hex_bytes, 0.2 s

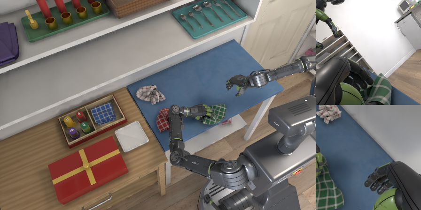R 379 1203 857, 0 100 0, -63 0 78, 45, tips 15 17 124, 21 77 125, 4 77 125, -13 77 122, -27 80 110. L 250 1372 783, 62 78 6, -78 62 -7, 30, tips 15 -25 125, 21 -70 125, 4 -70 125, -13 -70 122, -28 -72 109. Base. Camera 2206, -3 84 54, 100 4 0

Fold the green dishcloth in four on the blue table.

8008008008008008008898008008008008008008008008008008008008008008008038197F5800800800C4B8017DA80080083C80080082D80180083A8007FF831800800800800
